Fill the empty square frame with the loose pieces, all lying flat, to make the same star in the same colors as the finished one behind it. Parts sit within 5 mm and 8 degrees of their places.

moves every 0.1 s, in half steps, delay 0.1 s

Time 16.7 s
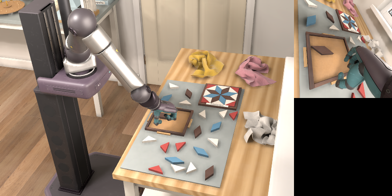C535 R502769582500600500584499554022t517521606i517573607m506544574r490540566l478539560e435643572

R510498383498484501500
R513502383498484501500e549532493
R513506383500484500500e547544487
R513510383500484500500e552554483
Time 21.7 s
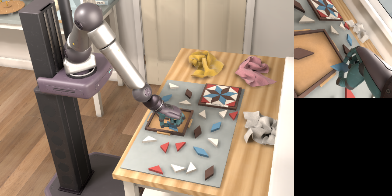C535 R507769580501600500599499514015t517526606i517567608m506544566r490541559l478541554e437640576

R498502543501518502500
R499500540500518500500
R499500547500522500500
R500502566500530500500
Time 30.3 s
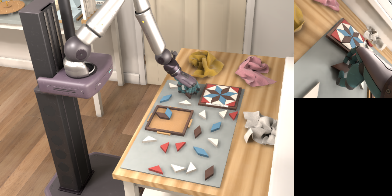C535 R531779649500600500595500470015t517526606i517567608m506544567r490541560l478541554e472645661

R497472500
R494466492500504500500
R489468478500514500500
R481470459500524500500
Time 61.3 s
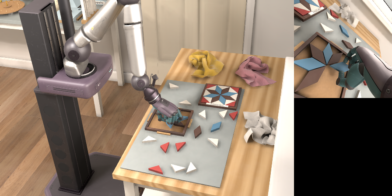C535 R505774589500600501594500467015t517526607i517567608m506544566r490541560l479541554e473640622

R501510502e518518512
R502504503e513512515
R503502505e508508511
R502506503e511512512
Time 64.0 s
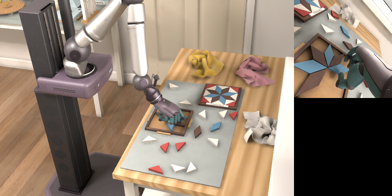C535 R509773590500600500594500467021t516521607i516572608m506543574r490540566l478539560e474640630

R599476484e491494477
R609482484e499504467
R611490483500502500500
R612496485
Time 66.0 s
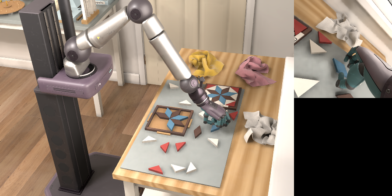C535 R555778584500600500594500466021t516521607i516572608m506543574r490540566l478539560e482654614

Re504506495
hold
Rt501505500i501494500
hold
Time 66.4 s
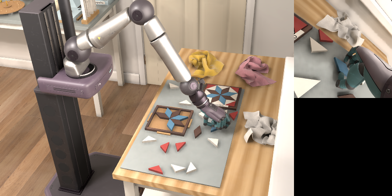C535 R555779584501600500594500465021t516521607i516572608m506543574r490540566l478539560e483655614

Ri501494500
Rt500501500i500499500
Rt500500499i500498498r500500499l501500499
Ri501497498m500500497r500500497l501500497
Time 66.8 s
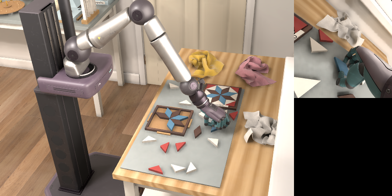C535 R555779584500600500594500466015t517525607i517567608m506543574r490540566l479539560e483655614

Rt500502499i501495499
Rm500500497r500500497l500500497
Rm500500497r500500497l500500498
Ri500496498m500500497l500501498
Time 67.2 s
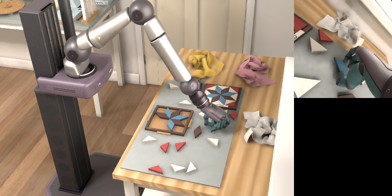C535 R555779584500600500594500465015t517525606i518566609m506544570r491540562l479539556e483655614

Rm500500497r499501498l500501498
hold
hold
R498494501m500501499r500501499
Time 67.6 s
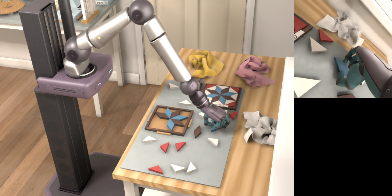C535 R555779584500600500594500466015t517525607i517567608m507544567r490541560l478540554e483655614

R498486501
R497476500
R496468501
R477466506500508500500
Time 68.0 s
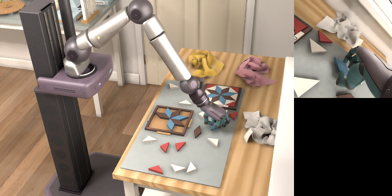C535 R554776584500600500594500465015t517525607i517566608m506544566r490541559l479540554e481652613

R453470513500516500500
R423472520500528500500
R401474526500536500500
R388476528500542500500
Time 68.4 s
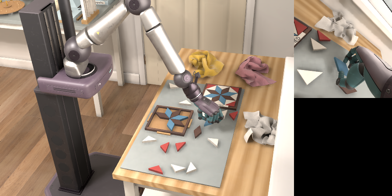C535 R544772587500600500588500453015t517525607i517566608m506544566r490541559l479540554e480647629

R383480529500544500500e484492651
R380488528500544500500e481506650
R380494528498542501500e478518645
R379500529498542501500e475526635
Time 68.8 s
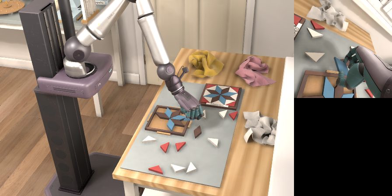C535 R524769592501600500574500432015t517525607i517566608m506544566r490541559l479540554e476647654

R380504531500542503500e473532624
R380510531500544500500e471538616
R383516529500542500500e471544604
R401520523500536500500e476544583
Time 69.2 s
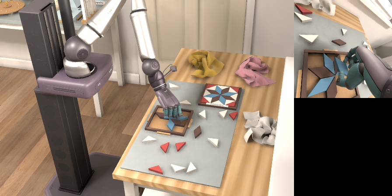C535 R504771597501600500554500416015t517525607i517566608m506544566r490541559l479540554e471653675

R426520516500528500500e484538560
R455514509e493524535
R478508503501508502500e496510515
Re498502504
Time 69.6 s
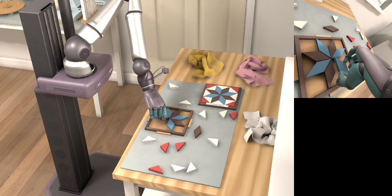C535 R494773600501600500544500410015t517525607i517566608m506544566r490541559l479540554e469658683

hold
R499498498
hold
hold
R497506500500500497500
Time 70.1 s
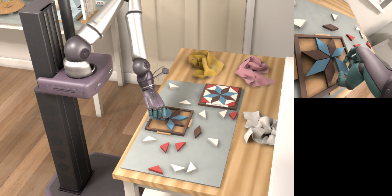C535 R494773599500600500543500410015t517525607i517566608m506544566r490541559l479540554e469658683

R497512500501500494500
R497514500
R500510500e504526517
R504504502e501512509
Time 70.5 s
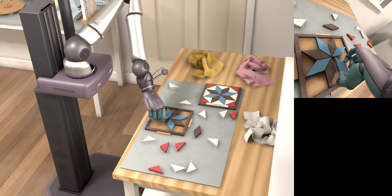C535 R494775600502600501543500410015t517525607i517566608m506544566r490541559l479540554e470663685

R507502503e501506504
R504506502
R500512500
R499512498
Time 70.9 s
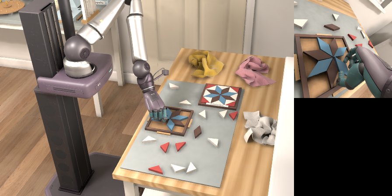C535 R495776600502600501543500410015t517525607i517566608m506544566r490541559l479540554e471665686

R499510498i501497499
Rt500501500i500499500
R497502500t500499500i500501500
Rt499496500i499503500
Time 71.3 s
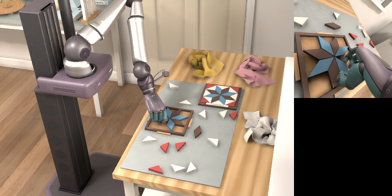C535 R495778600502600501543500410015t517525607i517567608m506544566r490541559l479540554e471667687

Rt499494501i499505500
Rt500496500i500505500m500500501r500500501l500500501
Rt500499499m500499504r500499503l500499502
Rt500501499i500501499m500499505r500499505l501498503
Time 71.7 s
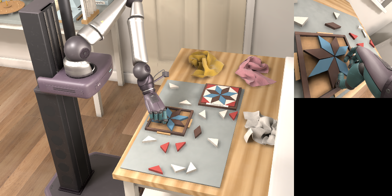C535 R495778600502600501543500410023t517520607i517572608m506544567r490541560l478540554e471667687

Rm500500505l501499503
Rm500500504
Rr500500502l500500502
hold
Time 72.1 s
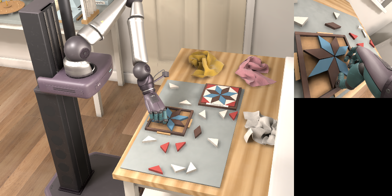C535 R495778600502600501543500410022t517521606i517572607m506544573r490540565l479539558e471667687

hold
R499484498500500503500
R503470498498500504500
R518460487498494504500
R540462474498488501500
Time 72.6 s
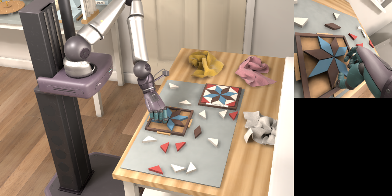C535 R495775600501600500543500410022t517521606i517572607m506543574r490540566l479538559e470661684

R569466456500480500500
R593472444500474500500e533468415
R607480437500470500500
R612490433500468500500
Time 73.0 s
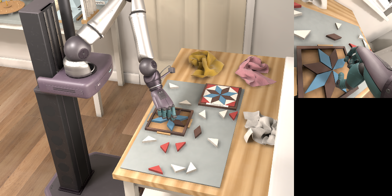C535 R508770593500600500554500416022t517521606i517572607m506543574r490540566l479538559e475655671

R611502432500468500500
R608512434500470500500
R590520444499474498500
R567524460500480497500e539538451
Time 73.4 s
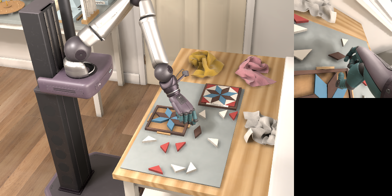C535 R527771582499600500568500427022t517521606i517572607m506543574r490540566l479538559e483658656

R538518478500488497500e525528473
Re512514486
hold
hold
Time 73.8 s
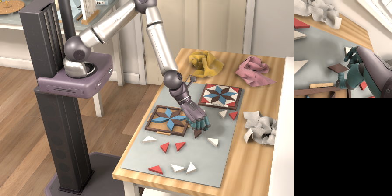C535 R534774578500600500573500432022t517521606i517572607m506543574r490540566l479538559e486661653

hold
R499514498
R499526498
R499532498
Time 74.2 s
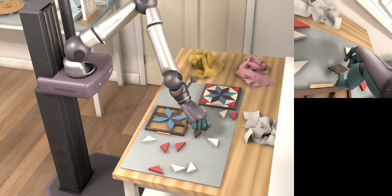C535 R534774578500600500573500432022t517521606i517572607m506543574r490540566l479538559e487662653

R497526500
hold
R497506500
hold
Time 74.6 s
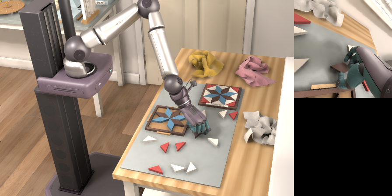C535 R534779578500600500573500432022t517521606i517572607m506543574r490540566l479538559e489667655

Rt501505500i501495500
hold
Ri500495500
Rt500502500i500495500
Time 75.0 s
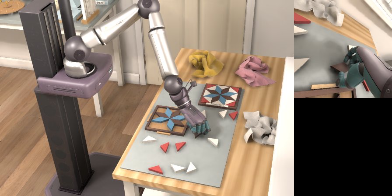C535 R534779578500600500573500432016t517525606i517568607m506543574r490540566l479538559e489667655

Rt500497500i500499500
Rt499500499i500498499m500500499r500500499l500501499
Rt500501499m500500497r500500497l501501498
Rt500503499i500497499l501501497
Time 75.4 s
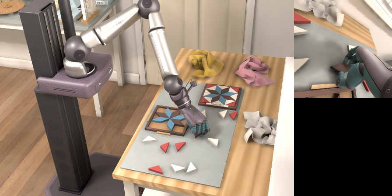C535 R534779578500600500573500432016t517524606i517566607m506544573r490540565l479539558e489667655

Rm500500497r500500497
Rm500500497r500500497l500500498
Rm500500497l500500498
Rm500500497r500501498l500501498
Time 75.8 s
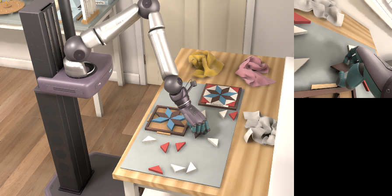C535 R534779578500600500573500432015t517525606i517567608m507544569r490540561l479540555e489667655

hold
R499496498
R499490498
R499480498
R497472500
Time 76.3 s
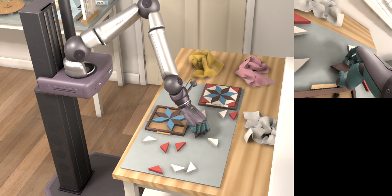C535 R534778578500600500573500432015t517525606i517567608m507544567r490541560l479541554e488666654

R488466504500502500500
R468464510500508500500
R443466520500516500500
R420468529500524500500
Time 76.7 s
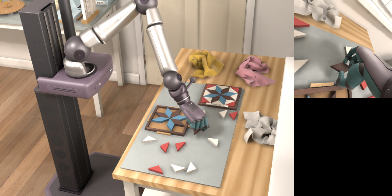C535 R532773579500600500572500430015t517525606i517567608m507544567r490541560l479541554e485659656

R403476536500528500500
R394484541500530500500
R390498541501532502500
R390510541501532502500
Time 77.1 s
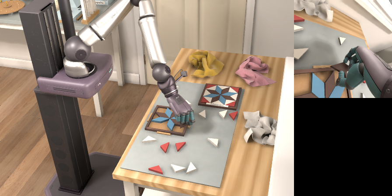C535 R518769584501600500561499421015t517525606i517567608m507544567r490541560l479541554e479656664

R401518536500530500500e475516559
R419524528500524500500e485526552
R447520518500516500500
R471514508
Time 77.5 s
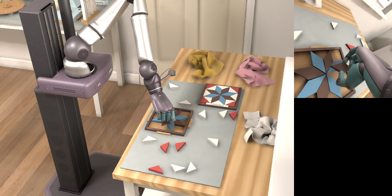C535 R501771591501600500546499411015t517525606i517567608m507544567r490541560l479541554e475658675

R487504502
hold
hold
hold
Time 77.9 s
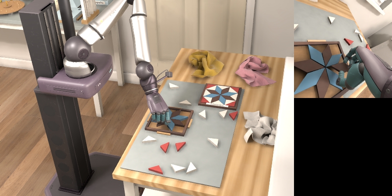C535 R498773592500600500543500410015t517525606i517567608m507544567r490541560l479541554e474660677

R497508500500500497500
R498514501
R498514501500500497500
R502508503500500497500
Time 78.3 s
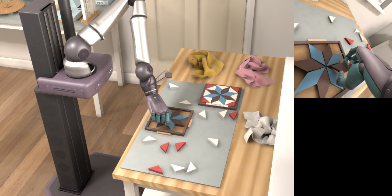C535 R498775592501600500543499410015t517525606i517567608m507544567r490541560l479541554e475663679

R503504505
R506502508
R505502507
R502504503
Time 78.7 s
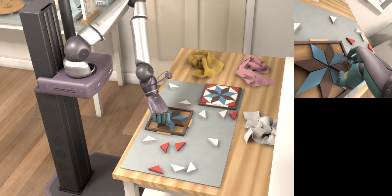C535 R499776593502600500543499410015t517525606i517567608m507544567r490541560l479541554e475664680

R499506498
R497506500r500501499
Rt500501500i500499500r500500499
R497502500t500499500i500501500r500499500
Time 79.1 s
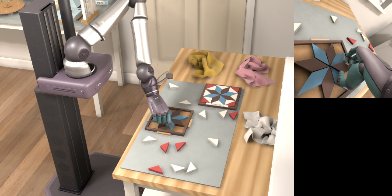C535 R499777593502600500543499410015t517525607i517567608m507544567r490542559l479541554e475665681

Rt500496500i500503500r500500501
Rt499495501i499505500
Rt499497500m500500503r500500502l500500502
Rm500500504
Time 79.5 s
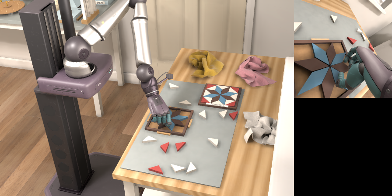C535 R499777593502600500543499410021t517521607i517571608m507544567r490541560l479541554e476666681

Ri500501500m500500503r500500502
Rm500500502r500500502l500499502
hold
Rm500500501
Rm500500502r500499502l500500501
Rm500500502l500500502
Rm500500502
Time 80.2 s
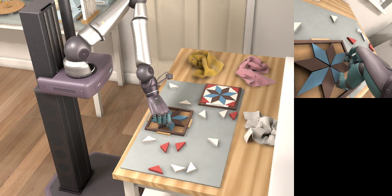C535 R499777593502600500543499410022t516521606i517572608m506543573r491540565l478540558e476666681

Rr499500501
R499494498m500500501
R499484498500500503500r500500501
R493472490501504504500
R481464477501512504500
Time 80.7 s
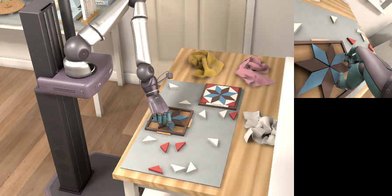C535 R499775593501600500543500410022t516521606i517572608m506543574r490540566l478540559e475662679

R464464457500522503500
R449468435500530500500
R438482419500536500500
R432498411500538500500
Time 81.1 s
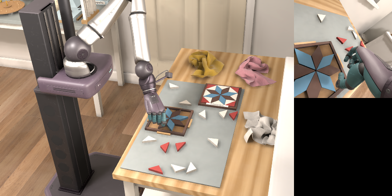C535 R492770584500600500529500404022t516521606i517572608m506543574r490540566l478540559e475653668

R435514418500536500500e542514431
R448526436500528500500e541530447
R467526460500520500500e532530465
R482516478e517520483
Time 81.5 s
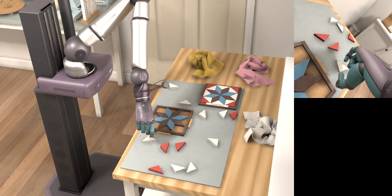C535 R483773572500600500511500401022t516521606i517572608m506543574r490540566l478540559e482656658

R491506491e508508494
Re502502499
R497500500
hold
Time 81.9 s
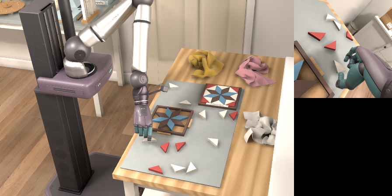C535 R482774571500600500509500400022t516521606i517572608m506543574r490540566l478540559e483658657

R498502501
R499514498
R499526498
R499530498
R498526501
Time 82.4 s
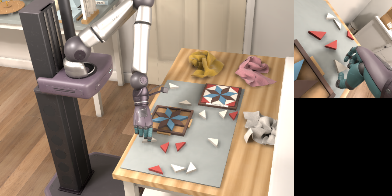C535 R482777571500600500509500400022t516521606i517572608m506543574r490540566l478540559e485662658

hold
hold
R499502498
Rt501505500i501495500
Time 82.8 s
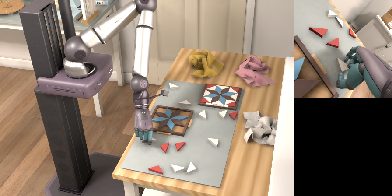C535 R482779571500600500509500400022t516521606i517572608m506543574r490540566l478540559e486665659

hold
Ri501495500
Rt500502500i500496500
Rt500499499i500498499
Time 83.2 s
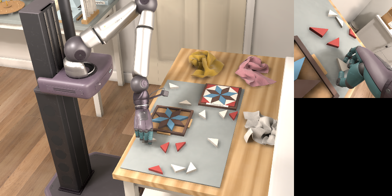C535 R482779571500600500509500400015t517525607i518567608m506543574r490540566l478540559e487665659

Rm500500498r500500498l501500498
Rt500502499i500497499m500500497r500500497
Rm500500497l501500497
Rm500500497r500500497
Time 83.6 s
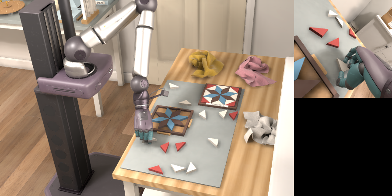C535 R482779571500600500509500400015t517525606i517567608m507543571r490540563l479540557e486665659

Rr500501498
Rm500500498
Rr500501499l500501499
hold
R497496500
R497490500
